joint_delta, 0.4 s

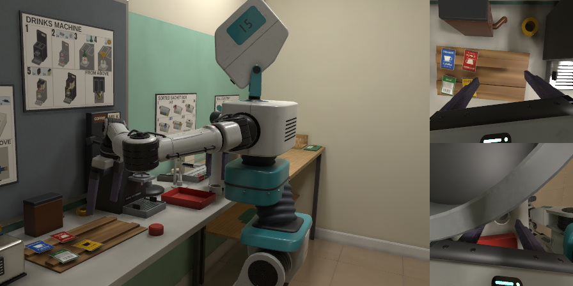R joints 83 69 -85 137 -93 91 -5, 313 -256 90, 0 0 -100, -95 30 0, 80. L joints 75 66 -73 111 -102 89 -129, 464 332 98, 17 2 -98, 13 -99 0, 128. Torso joints 355. Base. Camera -340 1287 508, 39 -91 -16, -92 -40 4

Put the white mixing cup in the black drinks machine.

R470498482498459476505500 B500500500
